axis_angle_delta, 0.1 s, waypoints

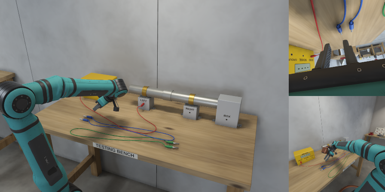R 474 -48 81, 22 68 -69, -95 31 0, 29. Camera -767 -556 761, 89 16 -42, 17 -99 -1

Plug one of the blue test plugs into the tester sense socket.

position: -0.4 1.0 -0.3; rotation: 0.02 -0.01 1.00 3.7
